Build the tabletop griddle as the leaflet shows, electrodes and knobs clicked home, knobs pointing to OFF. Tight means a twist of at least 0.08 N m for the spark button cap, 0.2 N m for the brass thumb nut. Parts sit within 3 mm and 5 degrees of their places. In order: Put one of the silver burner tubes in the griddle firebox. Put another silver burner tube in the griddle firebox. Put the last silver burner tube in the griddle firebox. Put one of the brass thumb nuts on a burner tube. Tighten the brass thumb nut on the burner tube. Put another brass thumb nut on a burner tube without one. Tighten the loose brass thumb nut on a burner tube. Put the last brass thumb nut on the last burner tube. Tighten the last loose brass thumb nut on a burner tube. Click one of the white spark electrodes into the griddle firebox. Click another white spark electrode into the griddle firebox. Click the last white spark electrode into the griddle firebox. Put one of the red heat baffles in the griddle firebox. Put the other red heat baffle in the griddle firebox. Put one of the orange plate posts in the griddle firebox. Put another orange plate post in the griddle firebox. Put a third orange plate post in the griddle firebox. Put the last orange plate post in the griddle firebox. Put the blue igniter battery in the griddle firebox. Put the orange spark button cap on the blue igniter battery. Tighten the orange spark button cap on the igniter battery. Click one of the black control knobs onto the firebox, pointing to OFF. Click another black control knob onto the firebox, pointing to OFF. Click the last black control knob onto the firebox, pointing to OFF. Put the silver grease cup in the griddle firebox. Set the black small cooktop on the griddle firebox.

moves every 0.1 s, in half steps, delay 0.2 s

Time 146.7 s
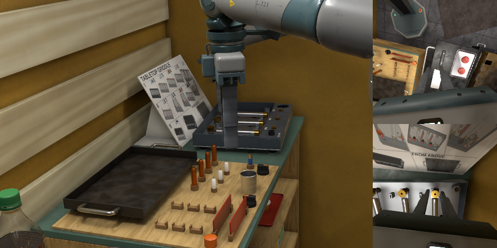C518 R525652759500600500521500598035e601561728 L515585478500600499504499400027e574528417

R502498500500348500500
R502496500500348500500
R502496498500348500500
R502496498500348500500e494496498
R504498498500348500500
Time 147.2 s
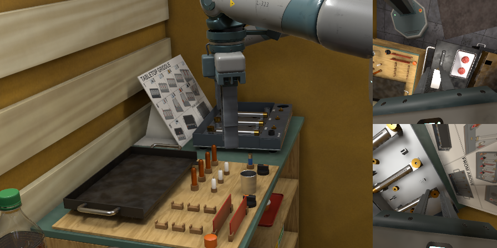C518 R525652759500600500426500567035e601561728 L515585478500600499504499400027e574528417

R502496498500348500500
R502496498500348500500
R502498498500346500500
R502498498500348500500
R502498498500372500500
